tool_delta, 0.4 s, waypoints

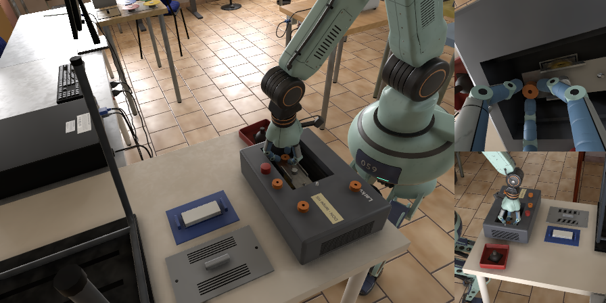R 113 586 646, 8 98 19, -40 20 -89, 26, tips 0 -21 147, 18 10 147, -18 11 146. Base. Camera 664, -6 65 76, 100 9 0

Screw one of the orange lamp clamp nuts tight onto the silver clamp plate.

R501498495500478395504t500499500i502501500m498501500
